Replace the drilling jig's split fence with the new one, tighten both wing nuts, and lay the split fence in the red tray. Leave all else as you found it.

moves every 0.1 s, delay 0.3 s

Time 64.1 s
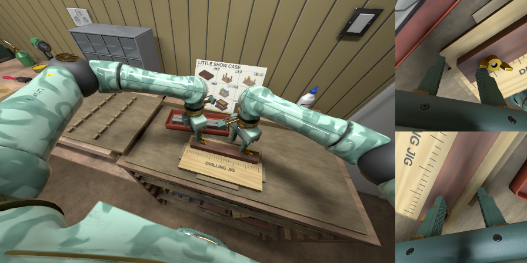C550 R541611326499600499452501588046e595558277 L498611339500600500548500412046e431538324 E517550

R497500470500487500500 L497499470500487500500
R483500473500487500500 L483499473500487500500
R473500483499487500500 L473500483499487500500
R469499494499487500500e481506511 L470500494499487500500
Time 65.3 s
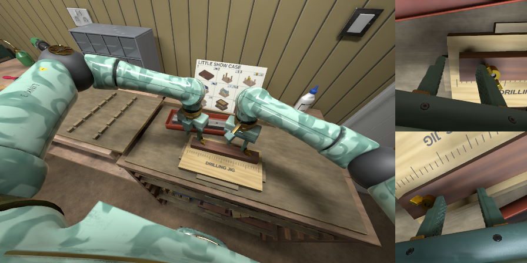C550 R541611325500600499410501544046e593562276 L498612338500600500590500456046e431534323 E517550

R501500479500492500500 L502499478500492500500
R499500490
hold
R500500499
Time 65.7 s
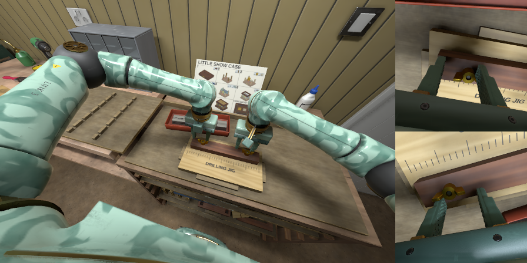C550 R545611317500600500404500529046e601564270 L502612330499600501596501471046e435532324 E517550

L499500499
R500499498500502500500 L499499498500502500500
R497499495500508500500 L497499493500508500500
R494499490500515500500 L494500488500515500500
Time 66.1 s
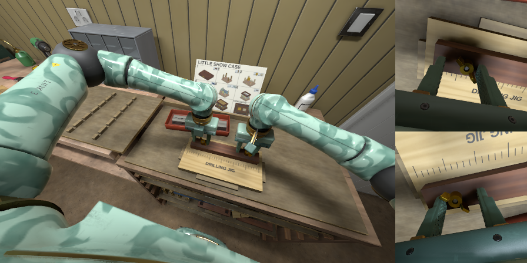C550 R546611316500600499404500528046e601564271 L502612329499600500596501472046e435532324 E517550

R488499491500519500500 L488500490500519500500
R483500496500520500500 L483499496501520499500
R481500506500520500500 L481500506500520499500
R483499515500520500500 L483500515500520500500
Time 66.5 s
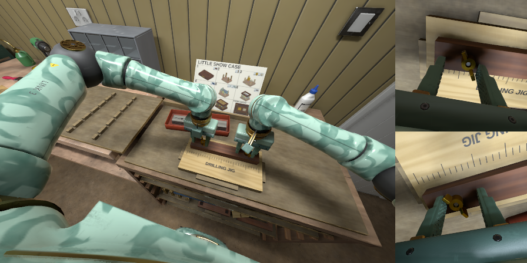C550 R544611314499600499409500542046e601562271 L501612326500600500591500458046e432533324 E517550

R490499521500519500500 L491500522500519501500
R498499524500519500500 L499500524500519500500
R509500522500519500500 L508500522500519500500
R516500518501519500500e501500500 L515500519501519500500
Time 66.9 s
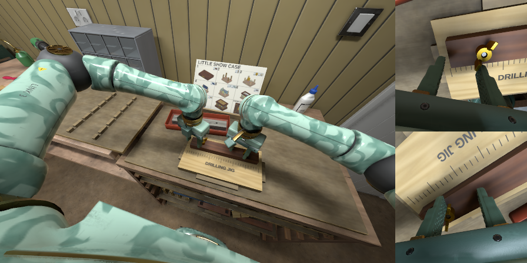C550 R537611318499600499426500567047e595560276 L494612330500600500574500433046e425535323 E517550

R522500514501519500500 L521499514501519500500
R524500511501519500500 L524499510501519500500
R525500503500520500500 L526499503501519499500
R525500496500518499500 L525500495501518499500
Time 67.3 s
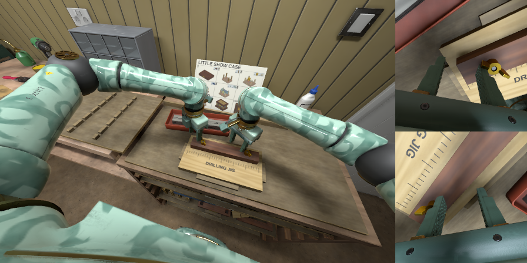C550 R541611326499600499448500585046e595559277 L498612339500600500552500415046e431538324 E517550

R522499496500511499500 L522500496501512500500
R519499498 L519499498
R514499487 L514500487
R505500474 L505500473e502493500
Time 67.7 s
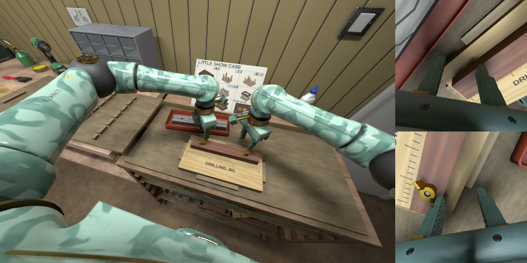C550 R552611327499600500473500596046e600558273 L509612340500600500527500404046e440540324 E517550

R486499471 L485499471
R470499478500500500500 L470498479
R475500488 L475500489
R490500496 L490500497
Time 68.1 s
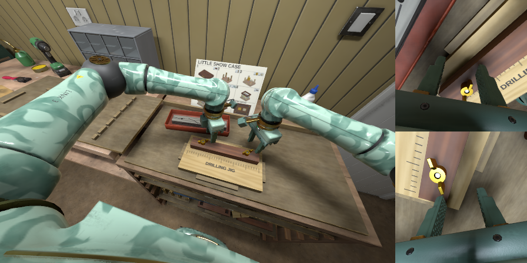C550 R553611319499600500474500596046e605558269 L510612332500600501526501404046e440538325 E517550

hold
hold
R500499500500500500460 L499499500500500500460
R501499500500500500460 L499500501500500500460
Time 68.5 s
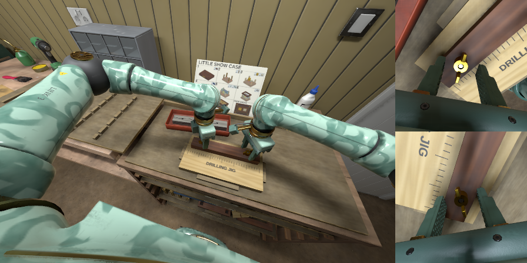C550 R547612316499600500474500596046e604558271 L504612329500600501526501404046e434538324 E517550

R502499500500500500460 L500500501500500500460
R501499500500504500500 L501500499500504500481
R501500500500523500500 L501500499500523500500
R501500500501543500500 L501500499500543500500
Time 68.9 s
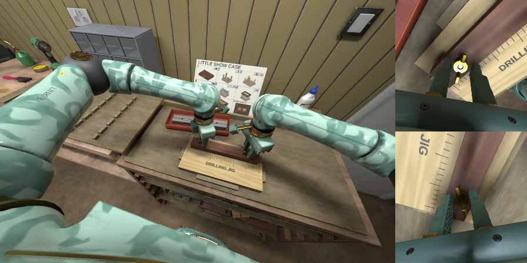C550 R548611316499600500474500596018e604557271 L504612329500600501526501404018e435538324 E517550

R501500500501554500500 L501500499500554500500
R501499500501556500500e502491501 L501499499500556499500
R502499500501556500500 L501499499500556499500
R502499500501557499500 L501499499500557499500
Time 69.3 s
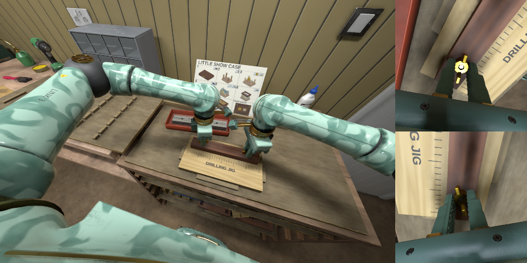C550 R548611316499600500516500599018e605554271 L504612329500600501485500401018e434541324 E517550

R502499500501557499500 L501499498500557499500
R502499500501556499500 L501499498500556499500
R502499500501556499500 L501499498500556499500
R502499500501556499500 L500499498500557499500
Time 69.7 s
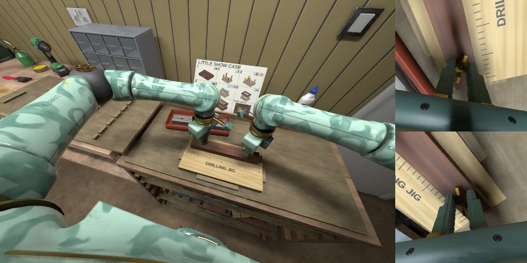C550 R548611316499600500583501555018e605550272 L504612329500600500417500444018e433546323 E517550

R502499500500557498500 L500499498500557499500
R503499500500556498500 L500499498500556498500
R503499500500551498500e497490503 L500499499500551498500
R503499500500545498500 L500499499500546499500
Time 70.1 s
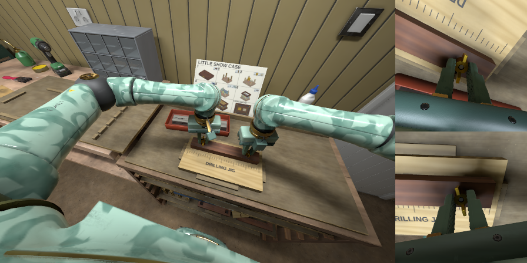C550 R547611316499600501597501477018e605544273 L504612329499600500403499523018e433551323 E517550

R502499499500543499500 L500499499500543500500
R502499499500539499500 L500499499500539500500
R501499500500527499500 L500499499500526500500
R501499500
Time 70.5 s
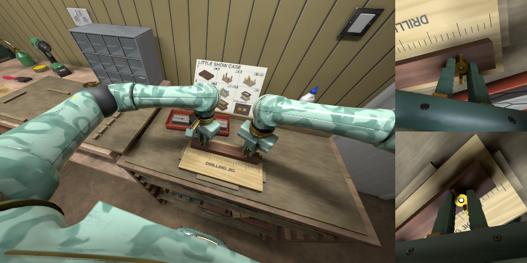C550 R548612316500600500560500420018e604540274 L505612329500600500440500580017e433555322 E517550

hold
hold
hold
hold
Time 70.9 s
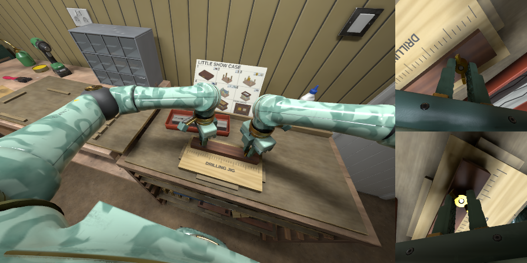C550 R548612316501600500536500407017e604539274 L504612329499600500464500593017e433557322 E517550

L501499498
hold
R501499500501503500500 L501499498500503499500
hold
hold
R501499500501503500521 L501499498500503500521
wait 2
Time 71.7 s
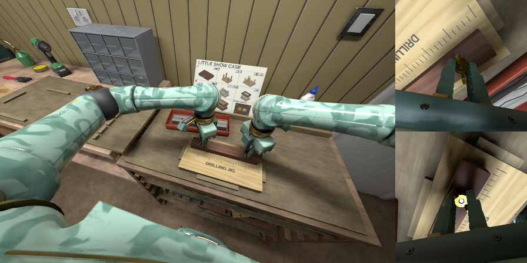C550 R548612316501600500535500406017e604539274 L505612329500600500465500593017e433557321 E517550

hold
R499499499500500500500 L499499500
R499494499 L499494500
R500488500 L500487500
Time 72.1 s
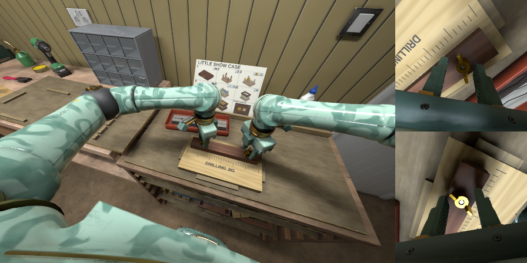C550 R548611316501600500533500406038e604538274 L505612329500600500467500594038e433557322 E517550

R500481500 L500482499
R501479499500499500500 L498479500500498500500
R509480501500493500500 L488479503500492500500
R518483503500486500500 L476481506500485500500
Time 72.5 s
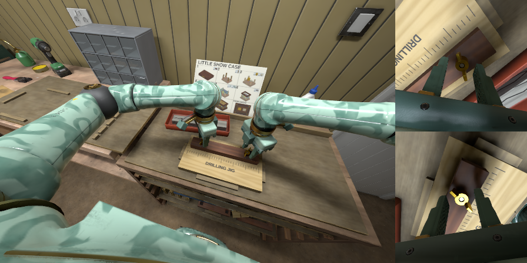C550 R548607316500600500533500406038e604535274 L505608329500600500467500594038e433554322 E517550

R526484504500482500500 L466483508500481500500
R531485504500482500500 L460484510500480500500
R535488505500482500500 L456487511500480500500
R537492506500482500500 L454491512500480501500
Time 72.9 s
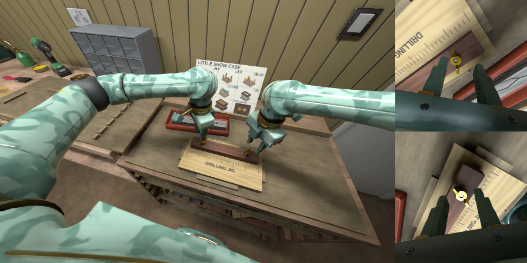C550 R553600317500600501546501411038e609532270 L498600330500600500453500588038e424547322 E517550

R539496506499482500500 L453496513499480501500
R540498506500482499500 L453499513499480501500
R539499506500482499500 L452500513500480500500
R539500505500482500500 L453499512500481500500
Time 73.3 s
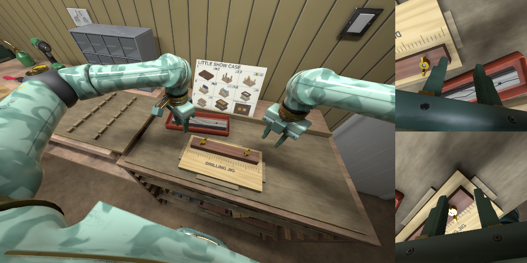C550 R569596320500600501568501427038e616534263 L479595335500600500429500570038e407543316 E517550

R536500505500482500500 L455500512500481501500
R534500504500482500500 L457500512500480501500
R529499504500482499500 L463500510500480500500
R523500503500483499500 L470499508500478500500
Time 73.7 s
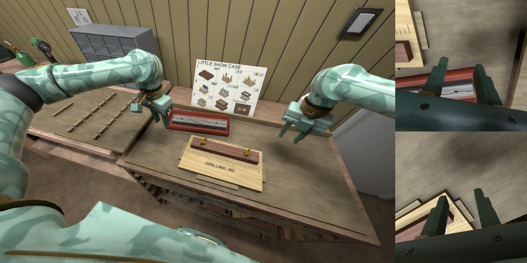C550 R586595323499600501585501447038e620537258 L459595341501600500412501547038e393542307 E517550

R512500502500489500500 L483499504500468501500
L495500501499456501500
R501499500 L500500500499450500500
L500499499500448500500
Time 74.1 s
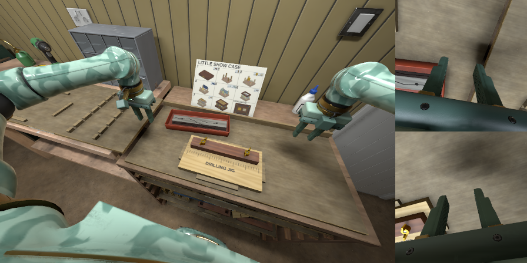C550 R597596324500600501595501470038e622539256 L444595345501600500401501515038e386541301 E517550

L500499499500449501500
L500499500500449500500
L500500500499449500500e501492501
L500500499499448500500
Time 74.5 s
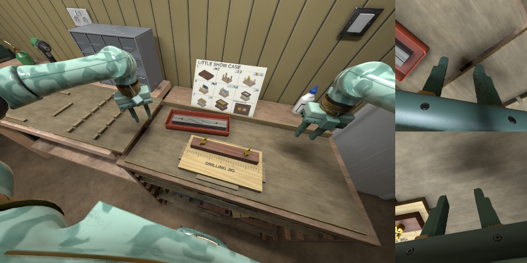C550 R597595324499600501596501471038e622539256 L444595345500600500422500438038e386539301 E517550

L500499499499448500500
L500499499500449500500
L500500500500448500500
L500500500499448500500
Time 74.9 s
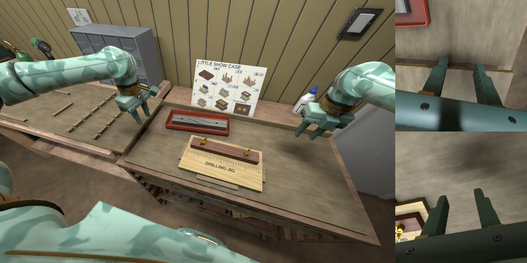C550 R597595324499600501596501471038e622539256 L444595345500600500486500401038e386536301 E517550

L500499500499448500500
L500499499499449500500
L500499499500449500500
L500500500500452500500
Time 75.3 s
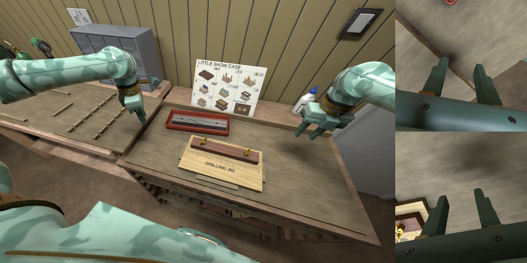C550 R597595324499600501596501471038e622539256 L444596345500600500559500419038e386535301 E517550

L500500500500469500500
hold
L500499499
hold
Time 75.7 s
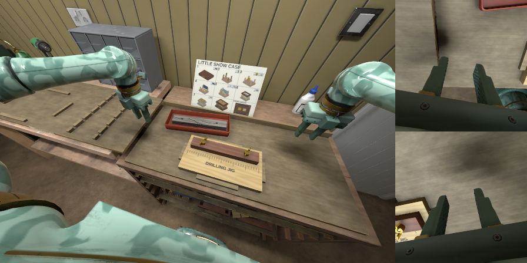C550 R597595324499600501596501471038e622539256 L444596345500600500595500468038e386534301 E517550

L500499499500500500500
B500502500
B500506500
B500511500
B500515500
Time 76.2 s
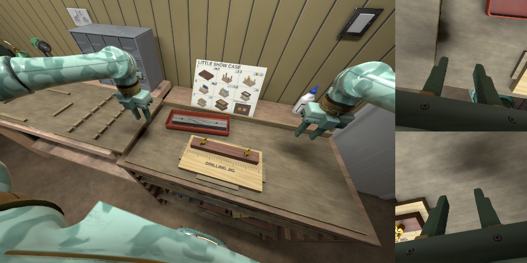C550 R597595324499600501596501471038e621539256 L444595345500600501596500471038e386533301 E517550

B500520500
B500525501
L499500500 B500529501
B500532500
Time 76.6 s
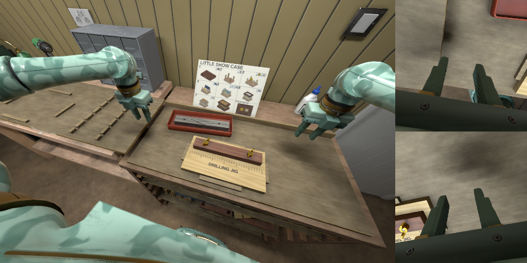C550 R597595324499600501596501471038e620539256 L444595345500600501596500471038e385533302 E517550

B500536500
B500540501
B500544501
B500547500
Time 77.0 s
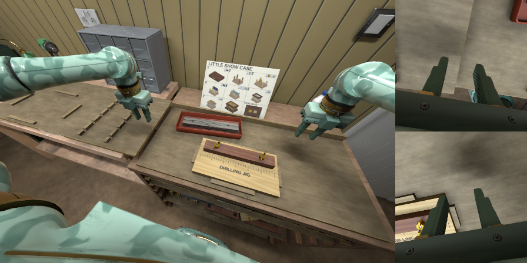C550 R597595324499600501596501471038e620539256 L444596345500600500596500471038e384533302 E517550

B500551500
B500553501
B500555501
B500557501
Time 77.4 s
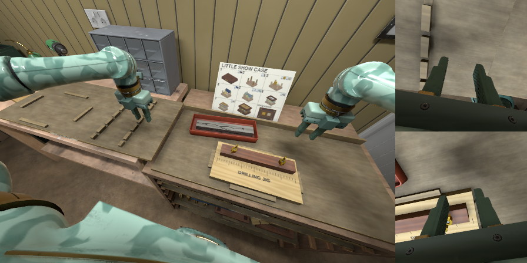C550 R597595324499600501596501471038e619539257 L444596345500600500596500471038e383533302 E517550

B500560501
B500561501
B500562501
B500563501
